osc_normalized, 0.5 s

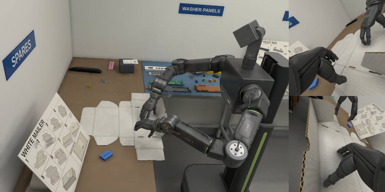R 534 -17 815, -1 -2 -100, 62 78 -2, 81, tips 13 -11 103, 18 89 104, 3 96 105, -11 90 102, -24 88 86. L 583 186 870, 20 -25 -95, -77 56 -31, 55, tips 12 -7 105, 17 -73 106, 3 -76 105, -11 -76 102, -23 -77 91. Base. Camera 713 1239 1709, -9 -85 -51, -100 6 8

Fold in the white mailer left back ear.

[-0.008, -0.016, 0.002, 0.331, -0.257, 0.010, -1.00, 0.000, 0.000, 0.000, 0.000, 0.000, 0.000, 0.007, -0.050, 0.006, 0.000, 0.000, 0.000, 0.000, 0.000, 0.000, 0.410, 0.179, -0.130, -0.221, -0.322, -0.307, -0.44, 0.000, 0.005, 0.002, 0.000, 0.002, 0.000, 0.000, 0.000, 0.000, 0.000, 0.000, 0.000, 0.000, 0.000, 0.000, 0.000, 0.000, 0.000]
